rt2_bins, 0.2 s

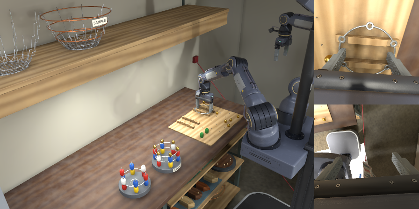R 279 -377 377, 0 0 -100, 0 -100 0, 110. L 587 -47 31, 0 0 -100, 100 10 0, 91. Base. Camera -429 1287 993, 65 -59 -48, -69 -73 -4

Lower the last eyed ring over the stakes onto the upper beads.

0 128 128 128 128 128 128 0 128 130 127 128 128 128 40 128 128 128
